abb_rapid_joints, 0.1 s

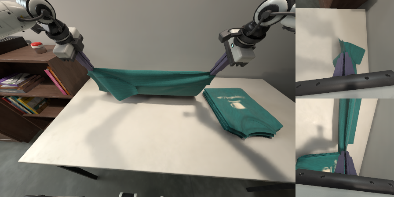R joints 121 45 -112 85 -84 73 -52, 613 -288 262, 42 0 -91, 91 0 42, 4. L joints 109 53 -94 83 -93 81 -59, 612 343 261, 42 0 -91, 91 0 42, 3. Torso joints 336. Base. Camera 152 6 508, 71 5 -70, 7 -100 0
T_ROB_R: MoveAbsJ [121.2,45.3,-112.0,85.0,-83.9,73.0,-52.2], vmax, fine, tool0;
T_ROB_R: g_MoveTo 3.8;
T_ROB_L: MoveAbsJ [109.0,52.8,-93.6,83.1,-92.8,81.3,-59.5], vmax, fine, tool0;
T_ROB_L: g_MoveTo 3.5;
Set_torso [335.8];
Set_base [0.0,0.0,0.0];

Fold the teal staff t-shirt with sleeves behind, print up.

T_ROB_R: MoveAbsJ [121.4,45.7,-112.1,85.8,-84.2,73.0,-51.7], vmax, fine, tool0;
T_ROB_R: g_MoveTo 1.1;
T_ROB_L: MoveAbsJ [109.1,53.3,-93.6,83.9,-92.9,81.3,-59.1], vmax, fine, tool0;
T_ROB_L: g_MoveTo 0.2;
Set_base [-0.3,0.0,0.0];
